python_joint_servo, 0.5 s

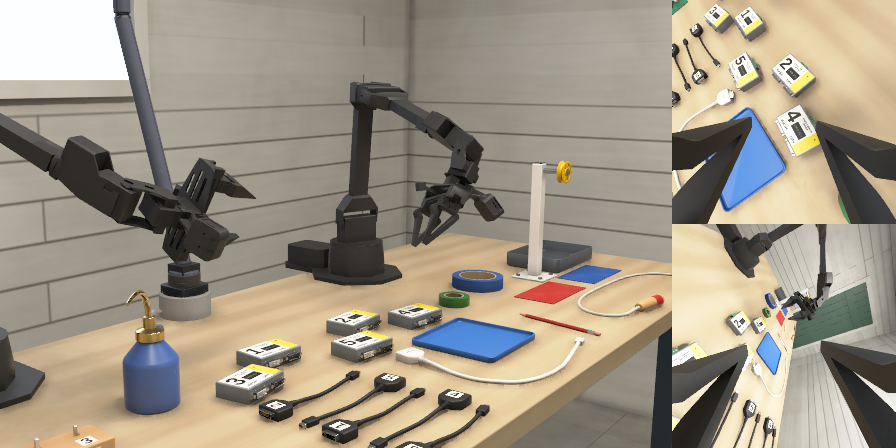R joints 25 -11 128 92 57 -3, 324 -160 249, 10 97 -22, 40 17 90, 66. L joints 17 5 103 36 73 55, 387 249 158, -14 -55 -83, -77 58 -25, 58. Camera 1202 -1016 456, -62 77 -18, 78 63 0
right.servo_j([0.432, -0.185, 2.238, 1.609, 1.001, -0.045])
right.gripper.move(0.066)
left.servo_j([0.298, 0.094, 1.800, 0.630, 1.281, 0.958])
left.gripper.move(0.058)

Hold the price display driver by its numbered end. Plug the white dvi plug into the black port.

right.servo_j([0.509, 0.025, 2.106, 1.531, 0.880, -0.729])
left.servo_j([0.564, 0.279, 1.564, 0.249, 1.164, 0.938])
left.gripper.move(0.056)
